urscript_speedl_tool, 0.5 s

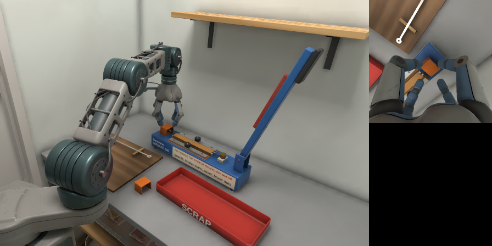R -42 457 953, 0 100 0, 65 0 76, 56, tips 0 -38 157, 37 0 157, 0 38 157, -38 0 157. Base. Camera 587, 3 44 90, 100 -6 0

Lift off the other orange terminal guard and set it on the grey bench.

speedl(in_tool([0.001, -0.001, 0.032, 0.00, 0.00, 0.00]), a=5)
rq_move(166)
set_thumb([0.000, 0.000, 0.000])
set_index([0.000, 0.000, 0.000])
set_middle([0.000, 0.000, 0.000])
set_ring([0.000, 0.000, 0.000])
set_base([0.000, 0.000, 0.000])
